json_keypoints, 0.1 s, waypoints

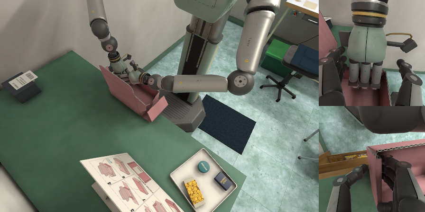R 448 -173 806, -1 24 -97, 0 97 24, 18, tips 0 -18 143, 23 17 145, 0 18 146, -23 17 146. L 437 -173 880, 2 -95 -33, -100 -2 2, 120, tips 0 70 145, 23 -68 147, 0 -68 147, -23 -69 146. Base. Camera 867 364 1577, -46 -30 -84, -63 78 7
{"right": {"points": [449.8, -202.1, 922.0, 448.2, -191.7, 801.0, 448.2, -154.8, 810.1], "thumb": [0.0, -18.1, 143.1], "index": [23.0, 17.2, 145.5], "middle": [0.0, 17.7, 146.1], "ring": [-23.0, 16.8, 145.6]}, "left": {"points": [435.4, -59.3, 918.8, 367.3, -174.3, 880.9, 507.3, -171.2, 878.5], "thumb": [0.0, 70.1, 144.9], "index": [23.0, -68.3, 146.6], "middle": [0.0, -67.6, 146.5], "ring": [-23.0, -69.2, 146.5]}, "base": [0.0, 0.0, 0.000]}

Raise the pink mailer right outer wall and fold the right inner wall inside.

{"right": {"points": [450.8, -202.4, 921.9, 449.2, -194.6, 800.2, 449.2, -152.4, 810.7], "thumb": [0.0, -21.6, 144.9], "index": [23.0, 18.8, 146.3], "middle": [0.0, 19.7, 146.1], "ring": [-23.0, 19.8, 146.3]}, "left": {"points": [434.6, -56.7, 909.1, 365.4, -171.1, 871.8, 504.5, -167.9, 864.2], "thumb": [0.0, 69.9, 145.0], "index": [23.0, -69.1, 146.9], "middle": [0.0, -67.6, 146.8], "ring": [-23.0, -69.5, 146.9]}, "base": [0.1, 0.2, 0.001]}
